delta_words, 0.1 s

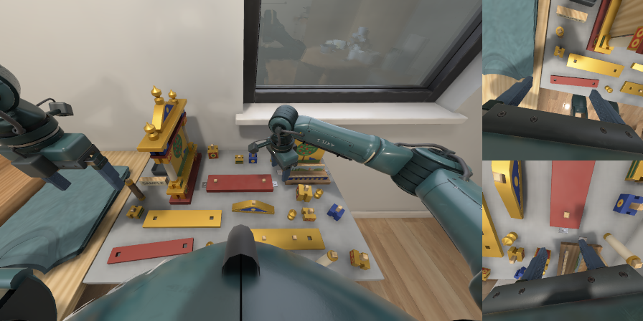R 135 427 368, 13 99 6, -35 -1 94, 62. L -330 287 209, 0 100 0, 100 0 0, 110. Base. Head 0 46. Camera 518, 0 72 70, 100 0 0

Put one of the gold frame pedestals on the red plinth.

R right 26 down 1 near 14 tipnear 1 cw 9 tipleft 2 L right 0 B500500500
